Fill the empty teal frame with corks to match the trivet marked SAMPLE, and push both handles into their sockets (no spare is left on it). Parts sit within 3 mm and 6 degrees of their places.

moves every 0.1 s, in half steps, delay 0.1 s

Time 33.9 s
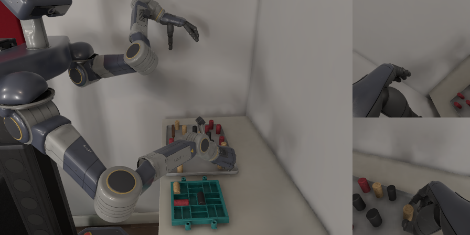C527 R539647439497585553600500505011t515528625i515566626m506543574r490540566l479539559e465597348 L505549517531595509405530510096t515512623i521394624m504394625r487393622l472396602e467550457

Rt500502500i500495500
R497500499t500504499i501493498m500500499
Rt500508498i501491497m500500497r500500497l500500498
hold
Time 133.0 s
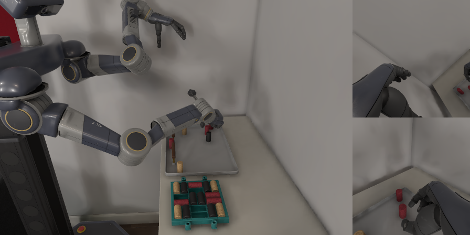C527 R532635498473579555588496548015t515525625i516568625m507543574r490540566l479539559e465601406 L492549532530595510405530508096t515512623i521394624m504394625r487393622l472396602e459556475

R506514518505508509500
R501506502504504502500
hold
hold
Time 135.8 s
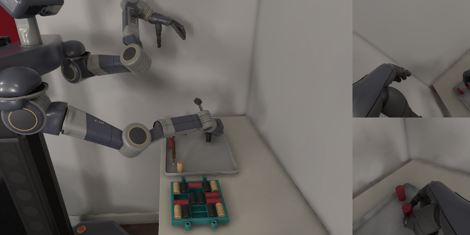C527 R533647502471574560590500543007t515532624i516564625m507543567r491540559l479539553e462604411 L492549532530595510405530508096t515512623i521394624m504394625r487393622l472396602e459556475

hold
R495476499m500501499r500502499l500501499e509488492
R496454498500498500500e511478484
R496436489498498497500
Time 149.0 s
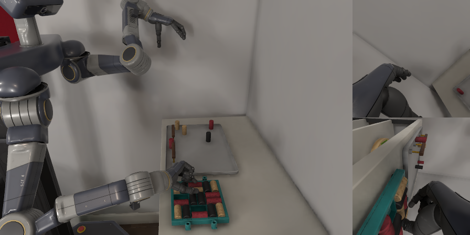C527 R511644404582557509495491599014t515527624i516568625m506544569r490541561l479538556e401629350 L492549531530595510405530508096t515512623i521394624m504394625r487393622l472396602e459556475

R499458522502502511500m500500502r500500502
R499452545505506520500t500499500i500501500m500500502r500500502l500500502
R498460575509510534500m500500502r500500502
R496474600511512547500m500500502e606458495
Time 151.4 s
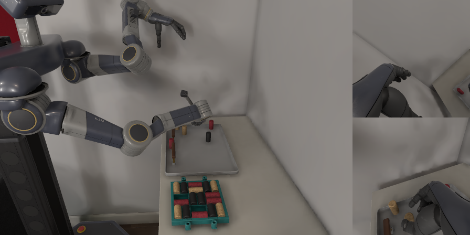C527 R506638504445574538557501582016t515525624i515569625m507543574r490540566l478539560e464601410 L492549531530595510405530508096t515512623i521394624m504394625r487393622l472396602e459556475

hold
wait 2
R498498497
hold
hold
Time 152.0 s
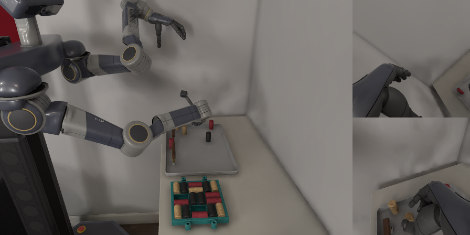C527 R506638504445574538557501582016t515525624i515569625m507543574r490540566l478539560e464602409 L492549532530595510405530508096t515512623i521394624m504394625r487393622l472396602e459556475

hold
R497514499
R496530500502498499500
R496534500
R497528499
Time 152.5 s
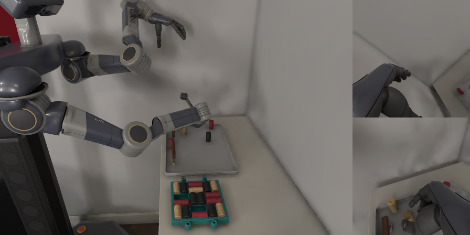C527 R506642504445574538556500583016t515525624i515569625m507543574r490540566l478539560e463603411 L492549532530595510405530508096t515512623i521394624m504394625r487393622l472396602e459556475

R499520498
R497512499t500504500i500496500
R496506498t500505500
R496502498t500505500i500495500
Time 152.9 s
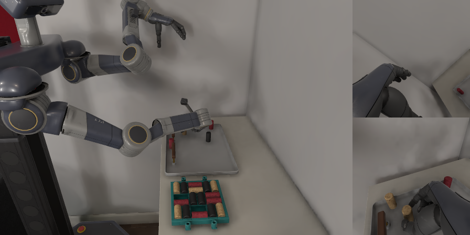C527 R506646504445574538556500583015t515526624i515568625m507543574r490540566l478539560e462604412 L492549532530595510405530508096t515512623i521394624m504394625r487393622l472396602e459556475

Rt500504500i501495500
Rt500504500i501495500
Rt500502499i500497499
Rt500507498i500494498m500500498r500500498l501500498
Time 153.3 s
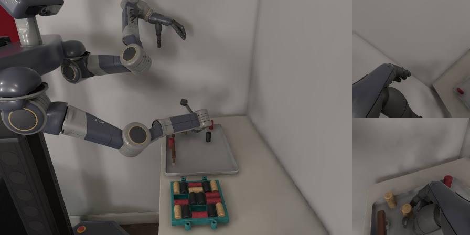C527 R506647504445574538556500583008t515530625i516564626m507543574r490540566l478539560e462604412 L492549532530595510405530508096t515512623i521394624m504394625r487393622l472396602e459556475

Rm500500497r500500497
Rt500508498i501493498m500500497r500500497l501500497
Rm500500497r500500497
R496486498m500500497r500500497l500500498
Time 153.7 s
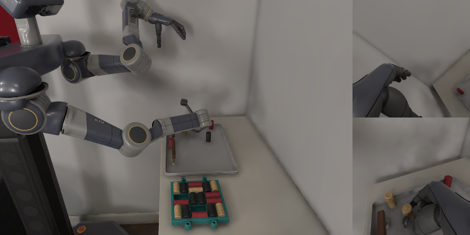C527 R506647504445574538556500583008t515531624i515563625m507543571r490540563l479539557e462604412 L492549532530595510405530508096t515512623i521394624m504394625r487393622l472396602e459556475

R496472493499500498500m500500497r500500497l500500498
R498460473497496490500
R499454447493492481500t501507498m500500497r500501498l500501498
R499464412491488468500e506500411
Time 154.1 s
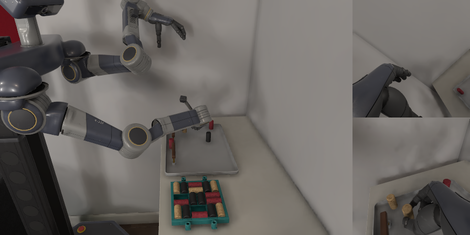C527 R506642502447576536555499583008t515531624i515563625m507544568r490540560l479539555e463604408 L492549532530595510405530508096t515512623i521394624m504394625r487393622l472396602e459556475

R499478384487484459500e497504393
R498488371485482455500m500501498r500501499l500501498e487508391
R497492369484480454500e476510396
R497496369484480454500e467510401
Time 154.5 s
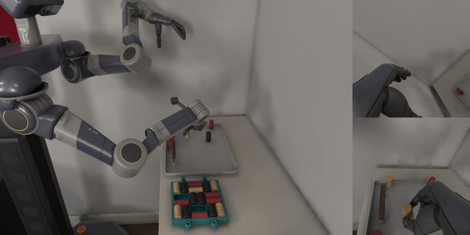C527 R508637474472593522543492590008t515531624i515563625m507544565r490541558l478541553e460606380 L492549531530595510405530508096t515512623i521394624m504394625r487393622l472396602e459556475

R496498368482480453500r499501499e456510405
R498498367482480453500e447512410
R499498368484480454500e439514415
R499500368484480454500e428516421
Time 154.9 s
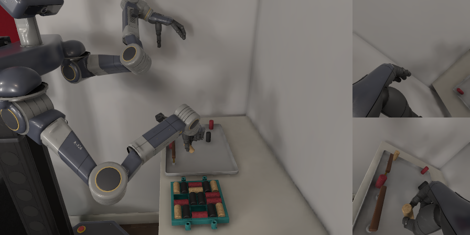C527 R509637445505600508526491596008t515531624i515563625m507545564r490542557l478541552e448609359 L492549531530595510405530508096t515512623i521394624m504394625r487393622l472396602e459556475

R499502368482480453500e420518431
R499502368482480453500e413522440
R497502369484482454500e406526451
R499506368484482454500e402528463
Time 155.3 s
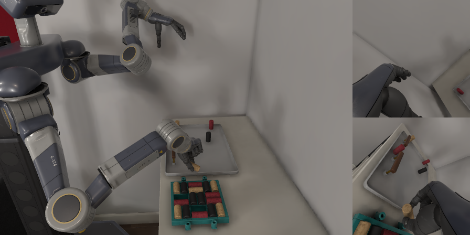C527 R510637415540591500509497600008t515531624i515563625m507545564r490542557l478541552e428614345 L492549531530595510405530508096t515512623i521394624m504394625r487393622l472396602e459556475

R499510373483482455500e403528478
R500514393484484461500e422526493
R499516419487488470500e443522501
R500514453493492483500
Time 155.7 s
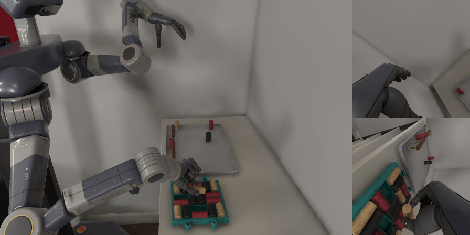C527 R511638391565576497498505600008t515531624i515563625m507545564r490542557l478541552e413619343 L492549531530595510405530508096t515512623i521394624m504394625r487393622l472396602e459555475

R502510483
R499504498499500498500
hold
hold
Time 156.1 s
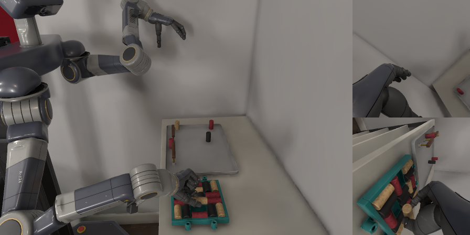C527 R512641385571570497495508600008t515531624i515563625m507545564r490542557l478541552e408621343 L492549531530595510405530508096t515512623i521394624m504394625r487393622l472396602e459556475

hold
hold
R499498503
R499498505
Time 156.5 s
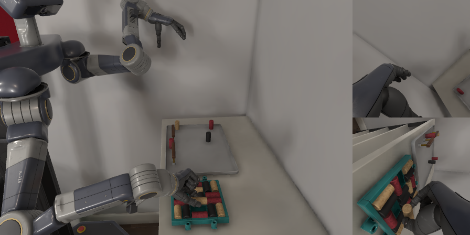C527 R512641385571570497496509600008t515531624i515563625m507545564r490542557l478541552e408621343 L492549531530595510405530508096t515512623i521394624m504394625r487393622l472396602e459556475

hold
hold
hold
R498508501
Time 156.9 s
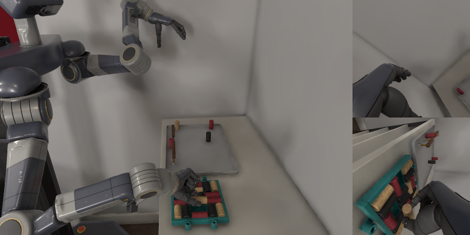C527 R512641386571570497496509600008t515531624i515563625m507545564r490542557l478541552e408621343 L492549531530595510405530508096t515512623i521394624m504394625r487393622l472396602e459556475

R498516501t501506499i501495499
R498516501t500502500i500498500
R497512499t500499500i500501500
R497508499t500498500i500502500
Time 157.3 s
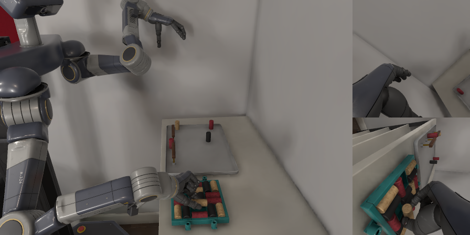C527 R512644385571570497496509600009t515530624i515564626m507545564r490542557l478541552e408623345 L492549531530595510405530508096t515512623i521394624m504394625r487393622l472396602e459556475

Rt500497500i500503500
Rt500497500
Ri500502500m500500502r500500502l500500502
Rm500501504r501498503l500500503
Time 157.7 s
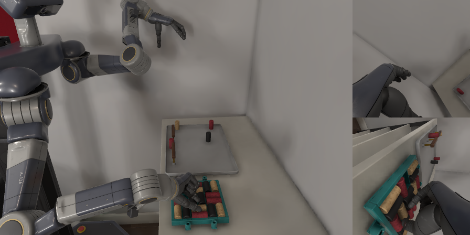C527 R512645385571570497496509600014t515527624i515567626m507545564r490542557l478541552e407623345 L492549531530595510405530508096t515512623i521394624m504394625r487393622l472396602e459556475

Rt500499500i500501500m499499507r501497504l500499503
Rm499498505r500498504l501498505
R498484504m500500502r500499503
R497470506501500502500m500500502r500500502l501499503
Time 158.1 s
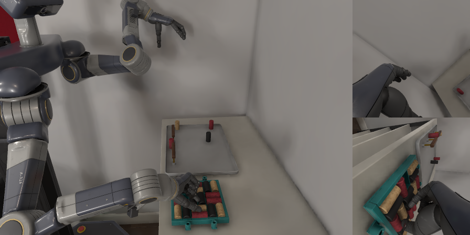C527 R512644385571570497496508600015t515526624i515568626m506543571r490539563l479539558e408623345 L492549531530595510405530508096t515512623i521394624m504394625r487393622l472396602e459556475

R494456525503504510500m500500502r500500502l500500502
R490450546507510519500t500499500m500500503e540466481
R485460576511518531500e556466488
R481474602517524541500r500501501e568472502
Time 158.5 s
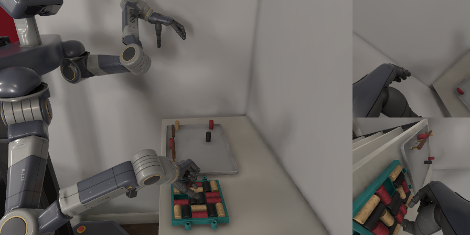C527 R510636392563578496500505600015t515525624i515568626m506543573r490539565l478539559e412619342 L492549531530595510405530508096t515512623i521394624m504394625r487393622l472396602e459556475

R478486613519526544500m500500501r500501501e576478515
R477494615520526546500e576484527
R477496615521528548500e575488537
R476496614521528548500e570490545
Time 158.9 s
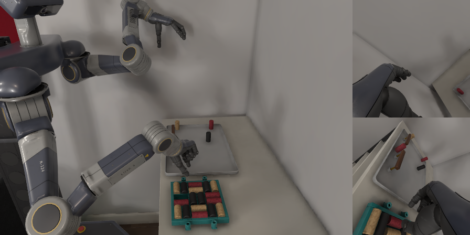C527 R505634417532595499520494598016t515525624i515568626m506543574r490540566l478539560e428613345 L492549531530595510405530508096t515512623i521394624m504394625r487393622l472396602e459556475

R476496614521528548500e564494550
R476498614521528548500e560498555
R478500613520528546500e553502559
R478500613520528546500e544506562
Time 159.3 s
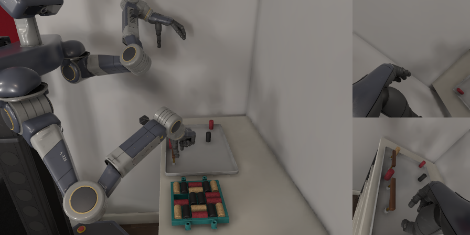C527 R499634443497599511543491590016t515525624i515568626m506543574r490540566l478539560e443612355 L492549531530595510405530508096t515512623i521394624m504394625r487393622l472396602e459556475

R477504611520528546500e535510563
R477508606521526543500e525514562
R481512590518522538500e515516554
R484516567513516530500e508516542
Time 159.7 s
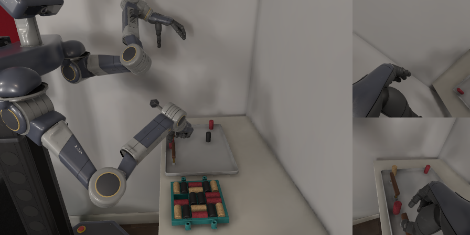C527 R493635469465589530563498577016t515525624i515568626m506543574r490540566l478539560e452614372 L492549531530595510405530508096t515512623i521394624m504394625r487393622l472396602e459556475

R489514537507510517500e502512522
R495508512
R498504501502502499500
hold
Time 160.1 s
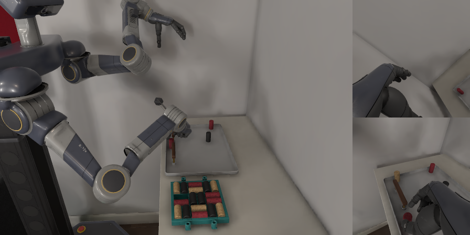C527 R491638475460585535567501574016t515525624i515568626m506543574r490540566l478539560e452616375 L492549531530595510405530508096t515512623i521394624m504394625r487393622l472396602e459556475

hold
hold
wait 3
R498498497
hold
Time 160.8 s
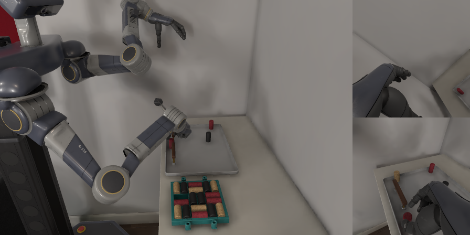C527 R492638475461585535567500574016t515525624i515568626m506543574r490540566l478539560e452616375 L492549531530595510405530508096t515512623i521394624m504394625r487393622l472396602e459556475

hold
hold
R497502502
R495508503
R494518501
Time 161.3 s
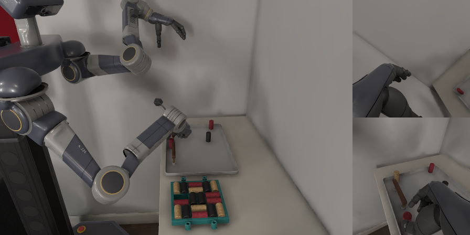C527 R491638474461585535567500574016t515525624i515568626m506543574r490540566l478539560e451616375 L492549531530595510405530508096t515512623i521394624m504394625r487393622l472396602e459556475

R496524500
R498528501
R500530500
R497522499
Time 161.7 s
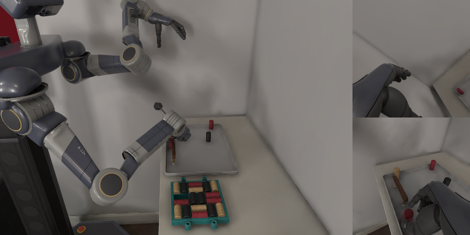C527 R491643475461585535567500574016t515525624i515568626m506543574r490540566l478539560e450619375 L492549531530595510405530508096t515512623i521394624m504394625r487393622l472396602e459556475

R497512499t500504500i500495500
R497506499t500505500i500494500
R497504499t500505500i500494500
Rt500505500i500494500
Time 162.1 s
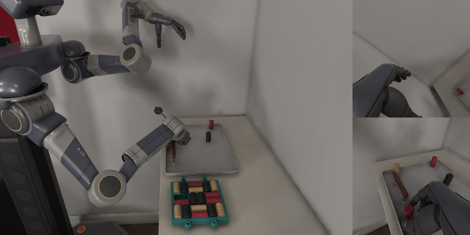C527 R491647475461585535567500574011t515528624i515564626m506543574r490540566l478539560e448620376 L492549531530595510405530508096t515512623i521394624m504394625r487393622l472396602e459556475

Rt500502499i500496499
Rt500506498i501492497m500500498r500500498l501500498
Rt500507498m500500497r500500497
Rt500509498i501492498m500500497r500500497l501500497
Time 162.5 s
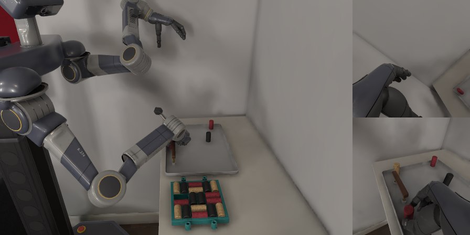C527 R491647475461585535567500574009t515529624i515561625m507544573r490540564l479539558e448621376 L492549531530595510405530508096t515512623i521394624m504394625r487393622l472396602e459556475

Rt501509498m500500497r500500497
R498494501m500500497r500500497l500500498
R498476501t501508498m500500497r500500497l500500498
R499454498
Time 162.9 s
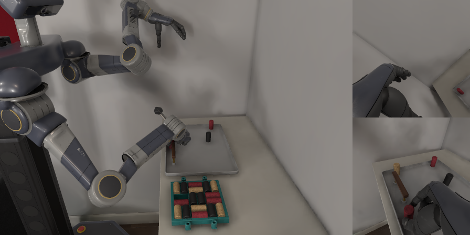C527 R491646475461585535567500574008t515529624i515562626m507544569r490540561l479539556e448620376 L492549531530595510405530508096t515512623i521394624m504394625r487393622l472396602e459556475

R499434494500498496500m500500497r500501498l500501498e523468491
R498424485498496492500
R500440461492490479500
R500464437487484466500m500501498r499501499l500501498
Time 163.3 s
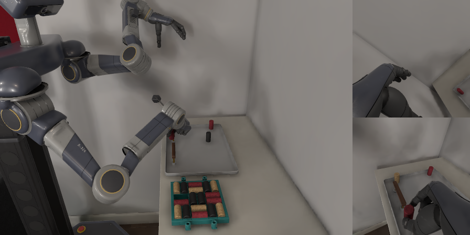C527 R491632472464587533565498576008t515529624i515562626m507544566r490541559l479540554e452615374 L492549531530595510405530508096t515512623i521394624m504394625r487393622l472396602e459556475

R500482421484482456500
R500494414483480452500e469494439
R499498412482478450500e459496438
R501498411482478450500e449502442
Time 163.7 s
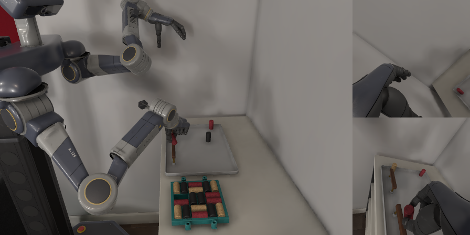C527 R493629454493598519551487585009t515529624i515562626m507545565r490542558l478541552e448612362 L492549531530595510405530508096t515512623i521394624m504394625r487393622l472396602e459556475

R501500411481478451500e442508444
R498502410481478451500e432512447
R498500410482478450500e421514452
R500502409482480450500e410516458
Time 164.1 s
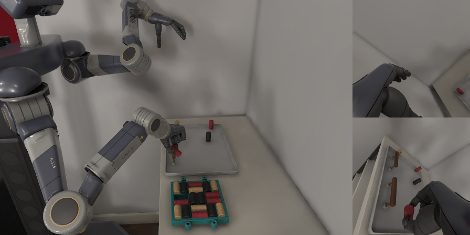C527 R495629433529596507531484594009t515529624i515562626m507545565r490542558l478541552e434614350 L492549531530595510405530508096t515512623i521394624m504394625r487393622l472396602e459556475

R503502410480480449500
R503504410480478449500
R500516409481478451500
R501528411482480453500
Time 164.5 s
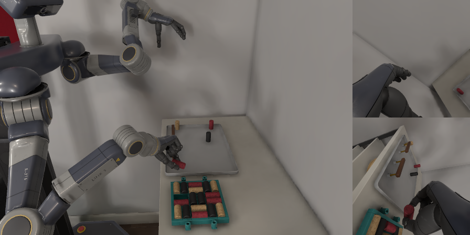C527 R497630410565576502508491599009t515529624i515562626m507545565r490542558l478541552e406620342 L492549531530595510405530508096t515512623i521394624m504394625r487393622l472396602e459556475

R503540426485482458500
R503546442488486468500
R501540467492492482500e461512516
R498530489e483506507
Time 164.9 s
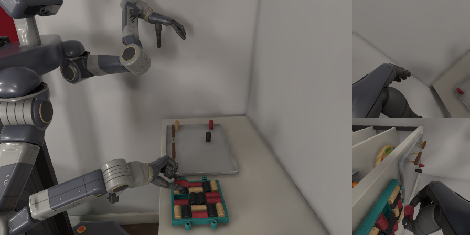C527 R498638398581558503497498600009t515529624i515562626m507545565r490542558l478541552e391625345 L492549531530595510405530508096t515512623i521394624m504394625r487393622l472396602e459556475

R497516499
R498504501
R498498501499500498500
hold
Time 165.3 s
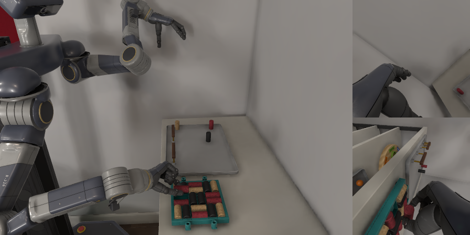C527 R498641397582557503496500600009t515529624i515562626m507545565r490542558l478541552e389626347 L492549531530595510405530508096t515512623i521394624m504394625r487393622l472396602e459556475

hold
R499508503
R498516504500498500500t500506499i501494498r500501499
R497516502t500502500i500498500r500501500
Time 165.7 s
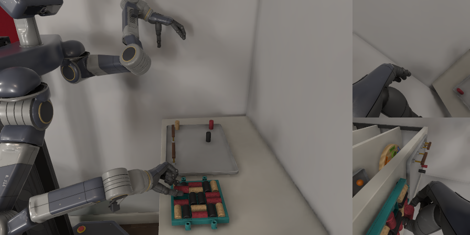C527 R498643398582557504496500600009t515529624i515562626m507545565r490542558l478541552e388626348 L492549531530595510405530508096t515512623i521394624m504394625r487393622l472396602e459556475

R498512501t500499500i500501500r500499500
R498506501t500498500i500502500r500499500
R498502501t500497500i500503500
hold
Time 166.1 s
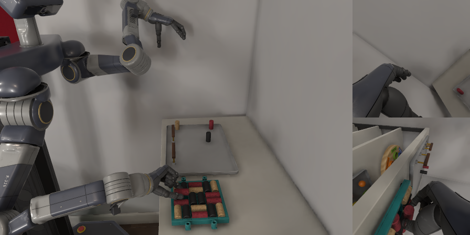C527 R498645398582557504495500600013t515527625i515564626m507545565r490541558l478541552e388627348 L492549531530595510405530508096t515512623i521394624m504394625r487393622l472396602e459556475

Ri499504500m500500502r500500502l500500502
Rt500501500m500501503r500499504
Ri500501500m500499506l501498505
Rm499499504l501498504
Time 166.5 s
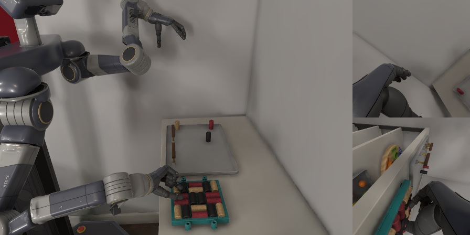C527 R498645398582557504495500600015t515526625i515568626m507545567r490541560l478541554e388627348 L492549531530595510405530508096t515512623i521394624m504394625r487393622l472396602e459556475

R498490501r500500502l500500503
R497476502i500499499m500500502r500500502l500500502
R497460511502504503500m500500502r500500502l500500502
R497448527508510509500m500500502r500500502l501499502
